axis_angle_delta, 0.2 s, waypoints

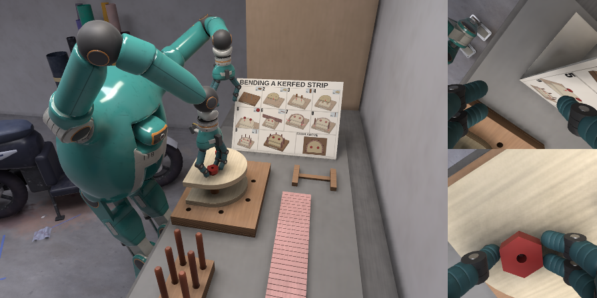R 414 -66 158, 1 1 -100, 29 96 1, 36, tips 0 -28 146, 12 25 146, -12 26 146. L 299 291 226, 0 1 -100, 69 72 0, 62, tips 0 40 146, 12 -39 147, -12 -39 147. Base. Camera 815 -774 739, -38 76 -53, 91 42 -6

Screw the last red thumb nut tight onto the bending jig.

right position: 0.2 0.0 -0.1; rotation: 0.00 -0.01 1.00 40.5; gripper: 4.3; thumb: 0.0 -0.3 0.0; index: 0.0 0.5 0.0; middle: 0.0 0.4 0.0
left position: 0.0 0.0 0.0; gripper: 6.1; thumb: 0.0 0.0 0.0; index: 0.0 0.0 0.0; middle: 0.0 0.0 0.0
base: 0.0 0.0 0.0
